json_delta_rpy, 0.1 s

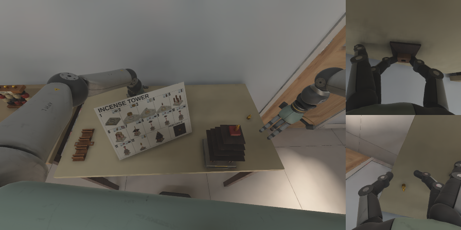R 544 -490 112, 0 0 -100, -61 80 0, 46, tips 0 -33 145, 23 102 129, 0 31 147, -23 103 129. L 764 315 32, 48 26 -84, -49 87 -1, 22, tips 0 22 144, 23 -87 141, 0 -18 146, -23 -87 142. Base. Camera 128 5 740, 57 5 -82, 9 -100 0

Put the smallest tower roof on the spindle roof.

{"left": {"position": {"x": -1.5, "y": -5.8, "z": 19.3}, "rotation": {"roll": 0.0, "pitch": 0.0, "yaw": -1.3}, "grip": 0.06}}
